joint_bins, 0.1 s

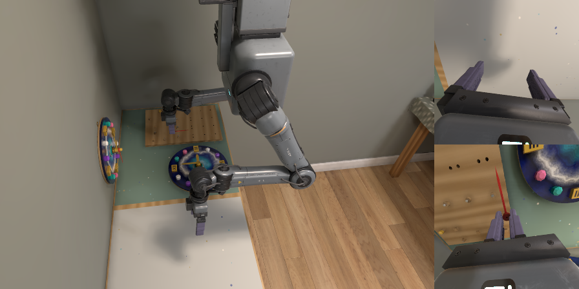R joints -20 3 -4 116 11 -96 -6, 314 -248 103, 0 -1 -100, 1 100 -1, 17. L joints -37 10 6 135 11 -94 -6, 246 348 171, 9 18 -98, -7 98 18, 94. Torso joints 774. Base. Camera 296 986 1233, -13 -69 -71, -99 15 3

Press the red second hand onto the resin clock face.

124 137 110 133 130 129 146 0 128 128 128 128 128 128 128 255 128 128 128 128
